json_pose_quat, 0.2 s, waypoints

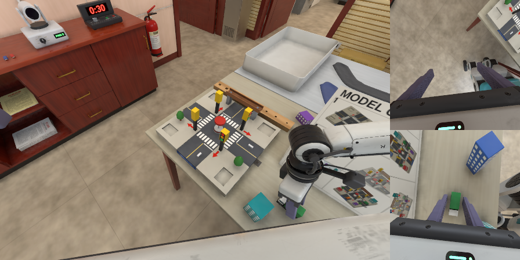R 210 -317 829, -30 -22 -93, -59 81 0, 44. L 341 334 1163, 0 0 -100, 0 -100 0, 128. Base. Camera 144 -9 1346, 60 -8 -80, -13 -99 0
{"right": {"position": [0.210, -0.317, 0.829], "rotation": [0.181, 0.304, -0.934, 0.060], "gripper": 0.044}, "left": {"position": [0.341, 0.334, 1.163], "rotation": [0.000, -1.000, -0.001, 0.000], "gripper": 0.128}, "base": [0.000, 0.000, 0.000]}

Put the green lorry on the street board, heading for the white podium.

{"right": {"gripper": 0.004}}
